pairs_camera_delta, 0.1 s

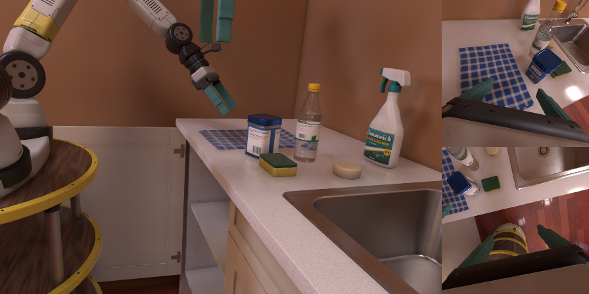R -13 -207 604, -7 96 28, 29 29 -91, 110. L 24 -123 1024, 59 80 8, -22 26 -94, 110. Camera 1191, 6 -96 -28

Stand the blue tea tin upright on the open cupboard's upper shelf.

R: position x=+0 y=+0 z=+0 | L: position x=+9 y=+10 z=-2 rotation rx=-2.0 ry=+8.6 rz=-1.2
